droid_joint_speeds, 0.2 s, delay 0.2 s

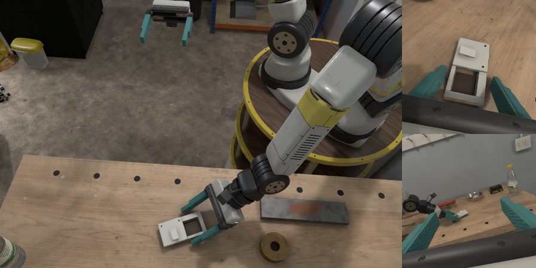R joints 71 16 5 127 70 91 31, 432 -353 248, 75 66 -7, 66 -75 -5, 110. L joints -15 36 -14 124 151 26 13, 673 54 23, 66 -27 -70, -38 -92 0, 79. Camera 845 248 846, -39 -40 -83, -75 66 3

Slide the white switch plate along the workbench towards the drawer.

[0.00, 0.00, 0.00, 0.00, 0.00, 0.00, 0.00, 0.00, 0.00, 0.00, 0.00, -0.01, 0.00, -0.01, 0.00, 0.53]
